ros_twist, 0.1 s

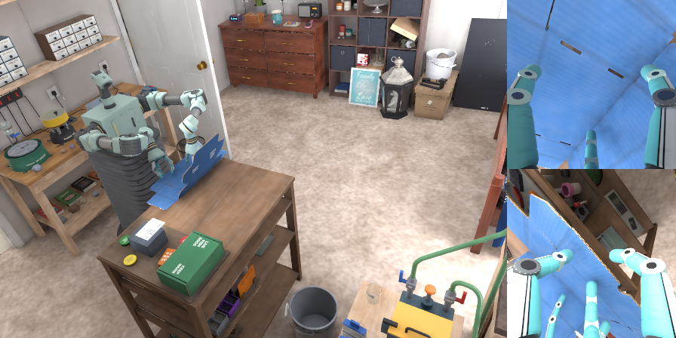R 380 -61 850, 54 -22 -81, -14 92 -35, 59, tips 0 -38 147, 33 19 147, -32 19 147. L 531 57 876, 1 0 -100, 51 86 0, 142, tips 0 82 146, 71 -41 146, -71 -41 146. Base. Camera 1804 -1106 2053, -49 63 -60, 84 53 -13

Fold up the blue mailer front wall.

right_twist: {linear: {x: 0.053, y: -0.018, z: 0.008}, angular: {x: 0.07, y: -0.05, z: 0.09}}
right_gripper: {position: 0.059}
right_thumb: {thumb_x: 0.000, thumb_y: 0.000, thumb_z: 0.000}
right_index: {index_x: 0.000, index_y: 0.000, index_z: 0.000}
right_middle: {middle_x: 0.000, middle_y: 0.000, middle_z: 0.000}
left_twist: {linear: {x: -0.006, y: 0.000, z: -0.061}, angular: {x: -0.01, y: 0.00, z: 0.03}}
left_gripper: {position: 0.142}
left_thumb: {thumb_x: 0.000, thumb_y: 0.000, thumb_z: 0.000}
left_index: {index_x: 0.000, index_y: 0.000, index_z: 0.000}
left_middle: {middle_x: 0.000, middle_y: 0.000, middle_z: 0.000}
cmd_vel: {linear: {x: 0.000, y: 0.000}, angular: {z: 0.00}}
